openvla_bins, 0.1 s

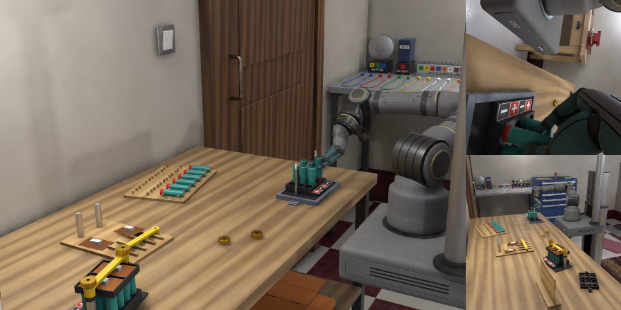R 234 26 1560, -67 70 23, -2 30 -95, 6, tips 12 26 104, 13 51 105, 6 38 53. Base. Camera 573, -3 -95 -30

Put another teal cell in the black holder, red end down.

128 129 129 128 128 128 0 128 128 128 128 128 128 128 128 128 128 128 128
